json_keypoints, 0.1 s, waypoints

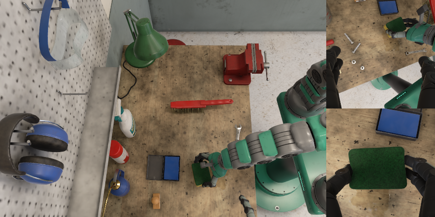R 590 79 974, 50 5 -86, 10 -99 1, 79, tips 0 -52 145, 12 43 147, -12 44 147. L 524 271 1163, 27 -44 -85, -44 -85 30, 126, tips 0 75 145, 12 -74 147, -12 -74 147. Camera 669 245 2079, 4 -39 -92, -99 9 -8
{"right": {"points": [529.2, 73.6, 1077.5, 584.6, 128.3, 973.7, 594.7, 30.1, 974.3], "thumb": [0.0, -52.3, 145.4], "index": [11.5, 43.4, 146.9], "middle": [-11.5, 43.7, 146.6]}, "left": {"points": [491.2, 324.7, 1265.4, 491.8, 209.5, 1185.0, 555.7, 333.3, 1140.9], "thumb": [0.0, 75.2, 145.4], "index": [11.5, -74.1, 146.5], "middle": [-11.5, -74.1, 146.5]}}

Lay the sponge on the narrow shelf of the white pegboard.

{"right": {"points": [558.3, 21.9, 1178.0, 625.0, 65.8, 1079.2, 628.8, -17.8, 1080.1], "thumb": [0.0, -47.3, 146.2], "index": [11.5, 40.7, 146.8], "middle": [-11.5, 39.7, 146.6]}, "left": {"points": [491.2, 324.5, 1265.4, 491.9, 209.4, 1184.9, 555.8, 333.1, 1140.9]}}
